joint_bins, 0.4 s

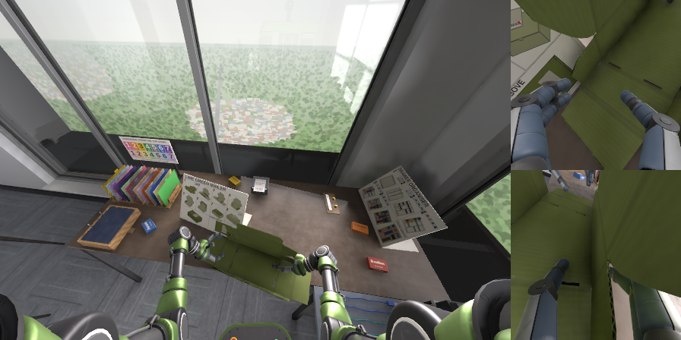R joints 19 0 66 46 -99 -43, 448 -129 40, 49 79 -38, 85 -32 42, 47, tips 0 -51 153, 12 14 147, -12 13 147. L joints 15 5 76 33 -106 -23, 498 174 64, 43 -61 -67, -90 -23 -36, 72, tips 0 45 146, 12 -44 147, -12 -44 147. Torso joints 762. Base. Camera 115 -1 973, 73 -2 -69, -2 -100 0

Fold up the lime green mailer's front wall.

128 128 128 128 128 128 99 128 128 128 128 128 128 128 128 128 129 133 109 126 141 120 146 128 128 128 128 128 128 128 128 128 128 128 128 128
